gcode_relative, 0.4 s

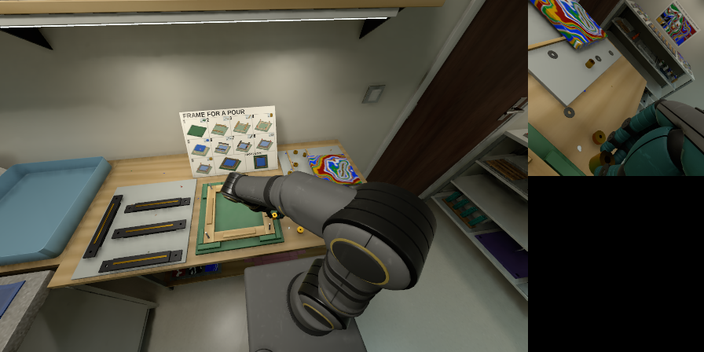R 303 67 119, 1 -1 -100, -4 -100 1, 10, tips 12 27 105, 19 50 106, 4 49 105. Base. Head -9 49. Camera 16 148 654, 65 -10 -75, -15 -99 0

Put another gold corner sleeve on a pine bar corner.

G91 G1 X-1.9 Y4.7 Z-5.7 A0.3 B-0.1 C0.3 S0.0
